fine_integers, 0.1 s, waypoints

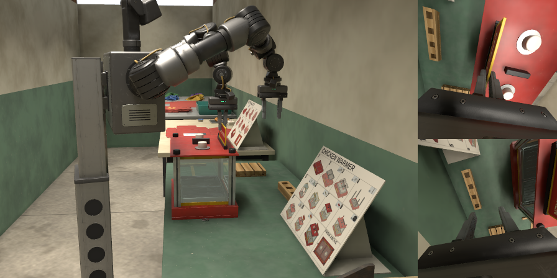R 585 -75 352, 0 0 -100, -98 22 0, 50. L 391 -33 308, 0 0 -100, -98 22 0, 8. Base. Camera -134 -1461 566, 31 93 -20, 95 -31 0
58536,-7540,35219,-19609,24490,-21,4957,39123,-3312,30761,19602,-24547,-25,809,0,0,0

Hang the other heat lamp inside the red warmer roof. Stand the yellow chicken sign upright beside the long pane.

58535,-7551,35224,-19446,24669,3,4957,38907,-3330,34388,19681,-24633,-76,904,75,0,3
